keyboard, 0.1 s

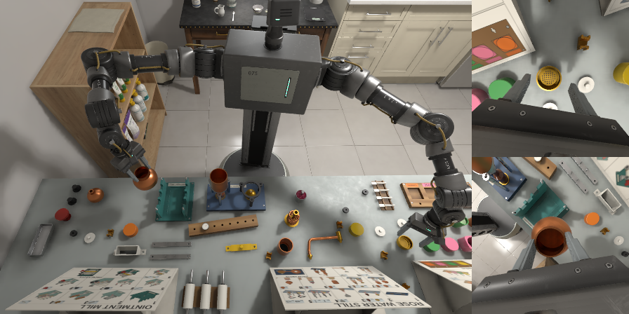R -358 842 473, 22 97 -13, -51 0 -86, 57. L 727 1028 273, -14 97 -22, -85 0 52, 76. Base. Camera 1090, 1 84 54, 100 -1 0

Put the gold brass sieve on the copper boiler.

R> d22 r10 w1 x10
